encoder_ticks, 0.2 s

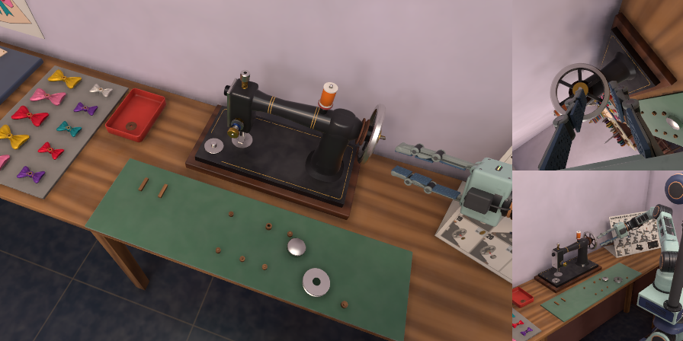R joints 50 63 20 66 49 80 -20, 628 -166 179, 40 84 -37, -37 -23 -90, 42. Torso joints 378. Base. Camera 143 31 750, 53 12 -84, 30 -95 6
2616,2760,2272,2801,2606,2953,1817,42,378,0,0,2048

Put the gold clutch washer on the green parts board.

2611,2782,2279,2782,2648,2949,1895,42,378,0,0,2048
